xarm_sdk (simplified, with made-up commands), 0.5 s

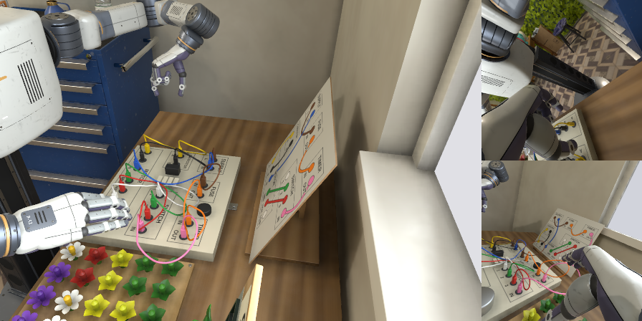R 463 -207 187, 4 56 -83, 67 60 44, 96, tips 15 -12 123, 21 106 124, 4 106 125, -13 107 122, -28 104 102. L 333 306 184, 9 -24 -97, 94 33 0, 36, tips 15 -12 124, 15 -82 125, 6 -43 74, -10 -40 66, -21 -39 59. Base. Camera 850 -546 661, -26 76 -60, 94 34 2
right.set_servo_cartesian([463.2, -207.2, 187.5, 151.8, -20.6, 142.5])
right.set_gripper_position(850)
right.move_thumb(14.9, -12.1, 123.1)
right.move_index(21.1, 105.7, 124.2)
right.move_middle(4.0, 106.4, 125.3)
right.move_ring(-12.5, 106.7, 121.6)
right.move_little(-28.1, 104.4, 102.2)
left.set_servo_cartesian([332.7, 305.9, 183.7, 179.8, 15.0, 109.2])
left.set_gripper_position(315)
left.move_thumb(15.2, -12.1, 124.3)
left.move_index(15.4, -82.0, 125.2)
left.move_middle(6.5, -43.3, 74.5)
left.move_ring(-10.0, -40.0, 66.0)
left.move_little(-21.2, -39.1, 59.5)
base.move(0.0, 0.0, 0.0)

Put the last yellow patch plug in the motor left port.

finish()
